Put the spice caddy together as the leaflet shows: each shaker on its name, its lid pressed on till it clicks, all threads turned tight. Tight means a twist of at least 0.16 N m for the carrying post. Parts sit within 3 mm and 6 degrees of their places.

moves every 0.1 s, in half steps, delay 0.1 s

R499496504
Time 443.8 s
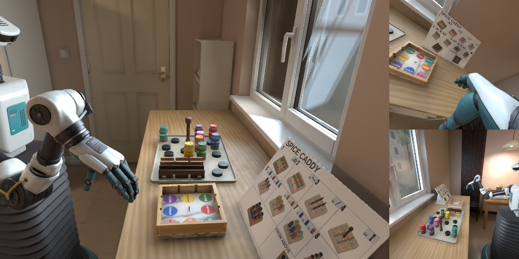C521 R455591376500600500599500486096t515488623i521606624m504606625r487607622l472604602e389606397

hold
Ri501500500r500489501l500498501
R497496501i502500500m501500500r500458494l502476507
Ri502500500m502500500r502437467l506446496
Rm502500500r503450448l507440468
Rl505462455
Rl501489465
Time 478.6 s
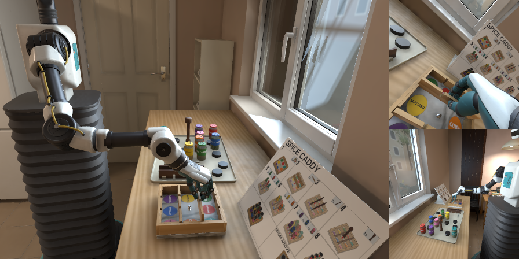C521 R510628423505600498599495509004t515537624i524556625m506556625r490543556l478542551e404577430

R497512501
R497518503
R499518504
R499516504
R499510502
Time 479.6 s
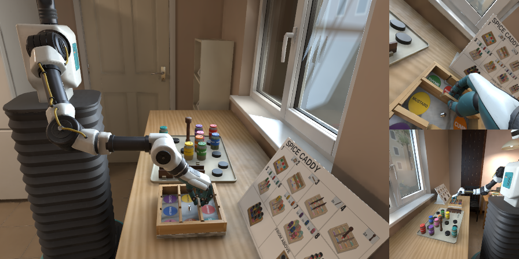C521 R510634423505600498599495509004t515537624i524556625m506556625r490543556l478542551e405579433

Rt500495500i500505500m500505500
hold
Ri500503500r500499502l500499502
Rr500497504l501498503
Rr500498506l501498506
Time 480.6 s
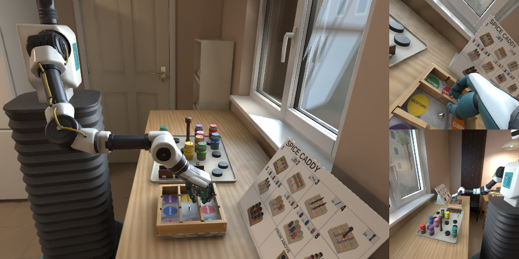C521 R511631423505600498600495506015t515532625i524562625m506562625r490540563l478540557e404578431

R503440533499538497500i500499500m500499500r500500502l500500501
R504450542500538496500r500500502l500500501
R505462549500538496500
R504472553499538497500
R501480554499538497500
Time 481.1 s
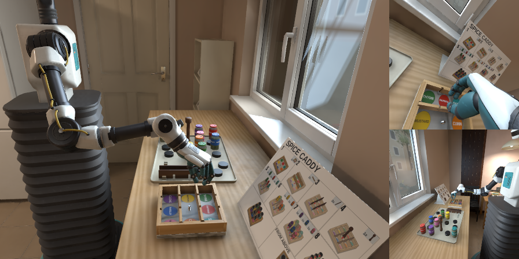C521 R511617431508600497596492475013t515532625i524561625m506561625r490540566l478540559e404583437

R499484555499540497500
R499488555499538497500
R498492557499538497500
R494496555497538497500
R492500555496538499500
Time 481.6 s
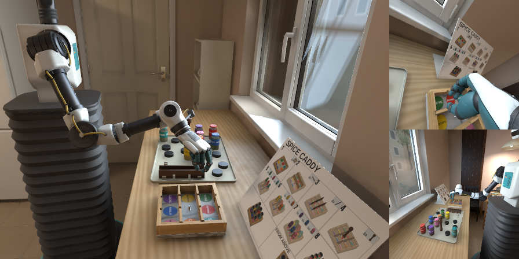C521 R512614445509599494582489443013t515532625i524561625m506561625r490540566l478540559e410591458

R491502559496538499500
R488504560496538499500
R484506560496538499500
R481508561497540497500
R476512564497540497500
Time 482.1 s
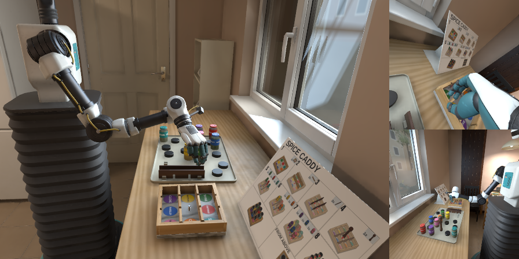C521 R509615459507599488557486419013t515532625i524561625m506561625r490540566l478540559e414592480

R472516564498538499500
R467518567498538499500
R458524567496538499500
R450532567496538499500
R447538561496536499500
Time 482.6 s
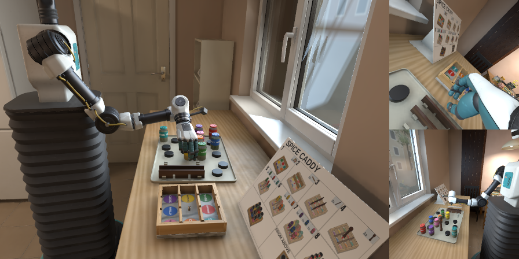C521 R502620476504599483526483405013t515532625i524561625m506561625r490540566l478540559e414590498

R459542542497528501500
R475542523499518502500
R488530508500510500500
R497514503
R499504502
